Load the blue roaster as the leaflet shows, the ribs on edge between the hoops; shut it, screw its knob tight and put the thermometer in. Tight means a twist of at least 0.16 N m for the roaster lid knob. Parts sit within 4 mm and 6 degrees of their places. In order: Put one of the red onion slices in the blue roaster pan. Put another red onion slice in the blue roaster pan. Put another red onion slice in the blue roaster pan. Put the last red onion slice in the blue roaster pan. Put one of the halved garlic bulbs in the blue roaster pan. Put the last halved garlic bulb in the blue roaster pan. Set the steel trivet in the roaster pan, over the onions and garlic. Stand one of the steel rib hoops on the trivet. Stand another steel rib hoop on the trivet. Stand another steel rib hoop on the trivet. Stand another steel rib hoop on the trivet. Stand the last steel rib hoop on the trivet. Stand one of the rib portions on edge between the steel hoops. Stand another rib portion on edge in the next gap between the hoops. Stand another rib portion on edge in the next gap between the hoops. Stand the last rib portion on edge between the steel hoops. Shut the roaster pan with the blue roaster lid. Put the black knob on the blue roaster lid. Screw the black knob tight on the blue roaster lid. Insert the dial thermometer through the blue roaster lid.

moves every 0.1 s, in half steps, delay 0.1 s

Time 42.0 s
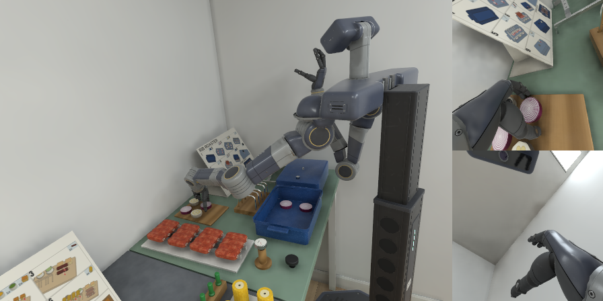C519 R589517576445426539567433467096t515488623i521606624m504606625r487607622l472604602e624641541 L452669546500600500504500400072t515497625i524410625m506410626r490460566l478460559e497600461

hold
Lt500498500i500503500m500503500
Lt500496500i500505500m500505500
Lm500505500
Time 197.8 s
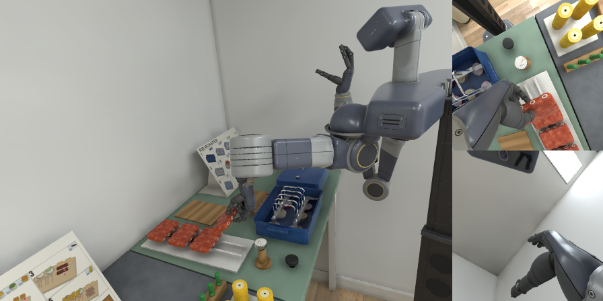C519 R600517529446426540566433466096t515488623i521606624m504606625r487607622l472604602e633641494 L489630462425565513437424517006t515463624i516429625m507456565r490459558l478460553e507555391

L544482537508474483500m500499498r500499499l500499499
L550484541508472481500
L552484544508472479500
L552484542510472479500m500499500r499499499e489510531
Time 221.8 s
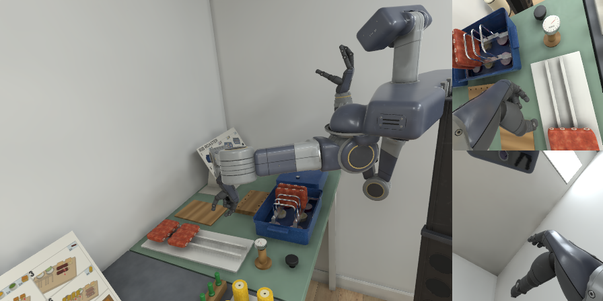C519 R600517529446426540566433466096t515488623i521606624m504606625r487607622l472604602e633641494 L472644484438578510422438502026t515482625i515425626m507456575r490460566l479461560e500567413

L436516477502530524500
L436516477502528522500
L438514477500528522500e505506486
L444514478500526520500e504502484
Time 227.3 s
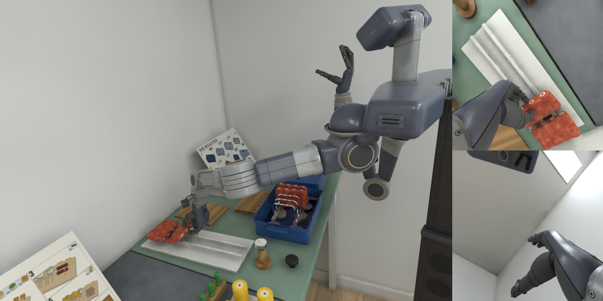C519 R600517529446426540566433466096t515488623i521606624m504606625r487607622l472604602e634641494 L440654481426559534447419525007t515464624i514430625m507455563r490458556l478458551e501576412

L504460500
L508446501500498500500e498466498
L514442501500496498500
L522440502499492494500
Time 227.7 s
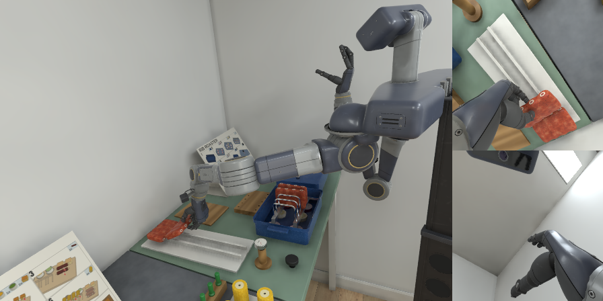C519 R600517529446426540566433466096t515488623i521606624m504606625r487607622l472604602e634641494 L441646481426559533446419525007t515464624i514430625m507455563r490458556l478458551e501569411

L534440505497488492500
L543430511497482490500
L553422512497478488500e503450514
L561422512495476485500
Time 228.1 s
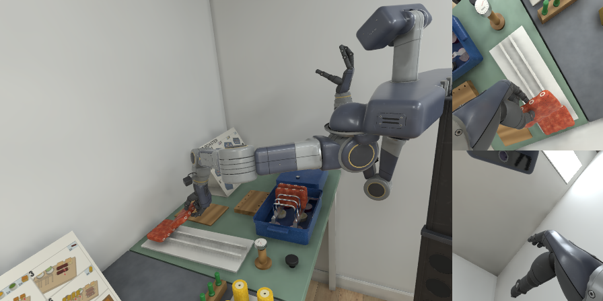C519 R600517529446426540566433466096t515488623i521606624m504606625r487607622l472604602e634641494 L448632483428565524438424519007t515464624i514430625m507455563r490458556l478458551e501560412

L565428513496474483500
L567442513498472482500
L567458513498472482500
L567474513500472480500e496510516
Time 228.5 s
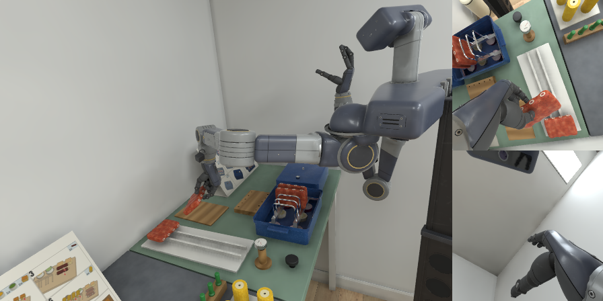C519 R600517529446426540566433466096t515488623i521606624m504606625r487607622l472604602e633641494 L463618485434575508426434507007t515464624i514430625m507455563r490458556l478458551e502554416

L569488513502472480500e495520512
L571494513502470480500t501479491r500499500e497512512
L573494514502468480500e499504508
L575494512504470480500e500504500
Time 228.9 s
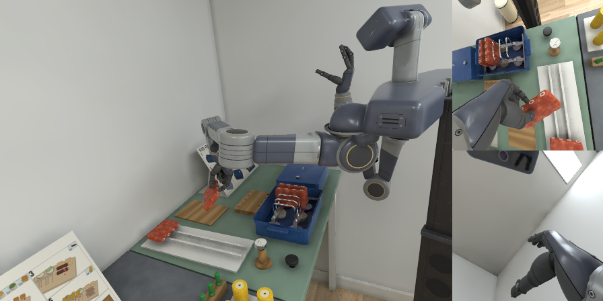C519 R600517529446426540566433466096t515488623i521606624m504606625r487607622l472604602e634641494 L478616487446584495416446489007t515464624i514430625m507455563r490457556l478458551e501557417

L577494512506470479500e498510498
L575494512506468479500e499510492
L575494512508468481500e499510486
L575492510512468481500e500514478
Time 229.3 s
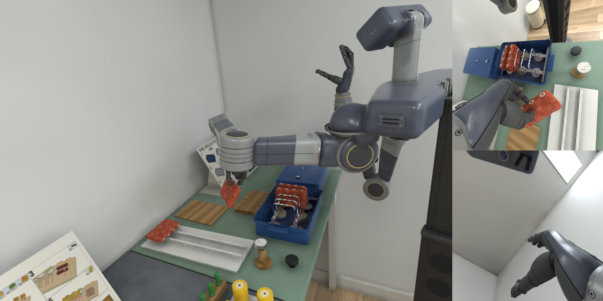C519 R600517529446426540566433466096t515488623i521606624m504606625r487607622l472604602e634641494 L495616490463592488414461466007t515464624i514430625m507455563r490457556l478458551e501559415

L575490510514470481500e501516472
L573490510514470483500e503512472
L575492510514468483500e503514468
L575492510514468483500e505512470
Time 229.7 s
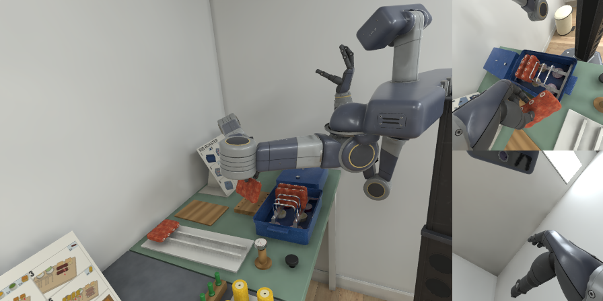C519 R600517529446426540566433466096t515488623i521606624m504606625r487607622l472604602e634641494 L512615492478597490421477443007t515464624i514430625m507455563r490457556l478458551e501562408

Re500500502 L574490508516470484500e505512468
L574492508516470484500e505516466
Re502498498 L573490510514470483500e507508473
L572492507514470483500e507506475
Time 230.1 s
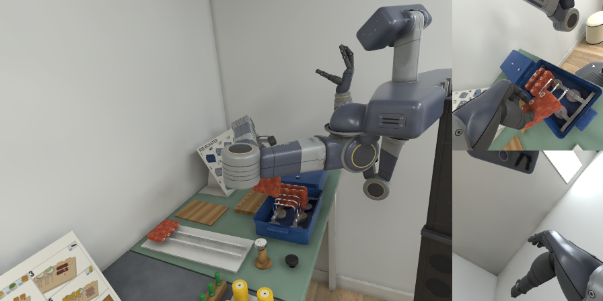C519 R600517529446426540566433466096t515488623i521606624m504606625r487607622l472604602e634641494 L528613495493600498435494424007t514464624i514430625m507455563r490457556l478458551e503563401

L568494507514472485500e506504479
L556498506511478487500e505498486
L542506504507484491500e501502490
L524516502505490494500e500510496
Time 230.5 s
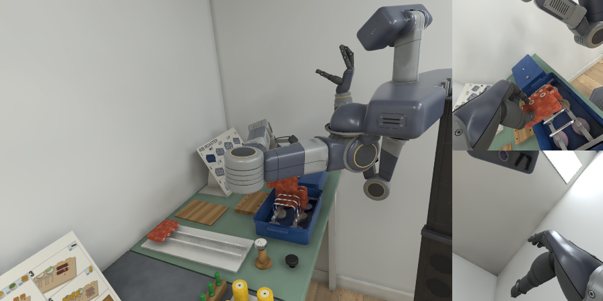C519 R600517529446426540566433466096t515488623i521606624m504606625r487607622l472604602e634641494 L542613496503600506451507413007t514464624i514430625m507455563r490457556l478458551e504564398

L512524501e500510502
L506516499
hold
hold
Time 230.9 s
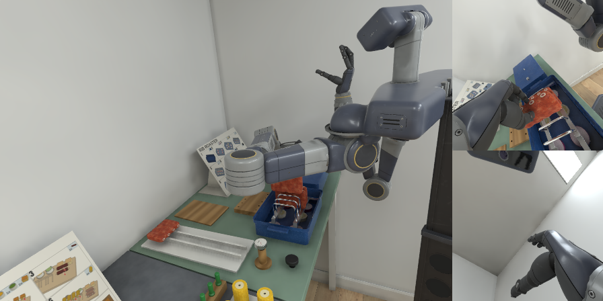C519 R600517529446426540566433466096t515488623i521606624m504606625r487607622l472604602e633641494 L544617497504600508454509412007t514464624i514430625m507455563r490457556l478458551e504565397

hold
hold
L502498500
L500500500
